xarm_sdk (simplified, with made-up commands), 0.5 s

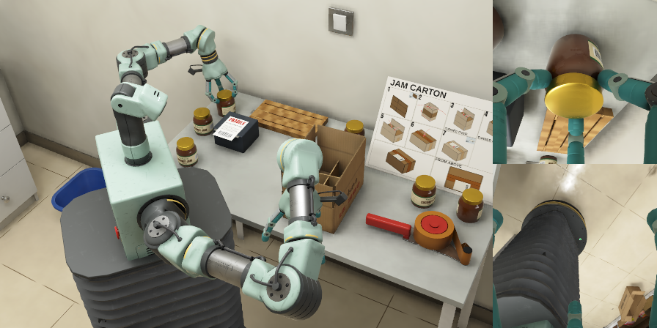R 331 -297 301, 0 0 -100, -76 -64 0, 142, tips 0 -82 147, 71 41 147, -71 41 147. L 405 640 79, 19 -14 -97, 7 99 -13, 54, tips 0 34 146, 30 -17 146, -33 -17 146. Base. Camera -26 -1213 1380, 19 73 -65, 95 -31 -7
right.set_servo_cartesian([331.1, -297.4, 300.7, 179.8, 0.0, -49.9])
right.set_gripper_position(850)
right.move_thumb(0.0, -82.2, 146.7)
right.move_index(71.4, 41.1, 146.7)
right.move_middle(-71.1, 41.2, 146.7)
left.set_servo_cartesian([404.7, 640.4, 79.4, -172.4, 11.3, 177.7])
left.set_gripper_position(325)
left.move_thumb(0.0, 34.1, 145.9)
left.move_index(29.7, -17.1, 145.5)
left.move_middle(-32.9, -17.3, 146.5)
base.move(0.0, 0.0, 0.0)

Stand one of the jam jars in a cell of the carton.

right.set_servo_cartesian([331.3, -296.5, 300.8, 179.8, 0.0, -49.9])
right.set_gripper_position(847)
right.move_thumb(0.0, -82.1, 146.7)
right.move_index(71.4, 41.0, 146.8)
right.move_middle(-70.6, 40.7, 146.5)
left.set_servo_cartesian([403.9, 641.7, 122.4, -172.4, 11.1, 177.7])
left.set_gripper_position(225)
left.move_thumb(0.0, 22.6, 141.6)
left.move_index(13.5, -7.0, 139.5)
left.move_middle(-11.7, -7.8, 139.2)
